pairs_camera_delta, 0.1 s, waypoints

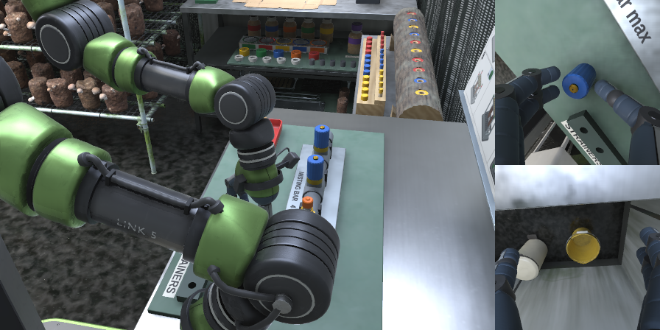R -20 261 548, 4 81 58, 98 9 -19, 126, tips 0 -75 146, 12 74 147, -12 74 147. L 0 88 855, -14 60 79, 51 73 -46, 38, tips 0 28 145, 12 -27 146, -12 -27 147. Base. Camera 617, -4 -81 -58

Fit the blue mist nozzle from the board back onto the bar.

R: position x=+0 y=+0 z=+0 rotation rx=+0.0 ry=+0.0 rz=-0.1 | L: position x=+0 y=+6 z=+6 rotation rx=-0.1 ry=+0.3 rz=+0.0 grip=-13 thumb thumb_x=+0 thumb_y=-6 thumb_z=+0 index index_x=+0 index_y=+5 index_z=+0 middle middle_x=+0 middle_y=+5 middle_z=+0 | base forward=+0 left=+0 turn_left=+0.0
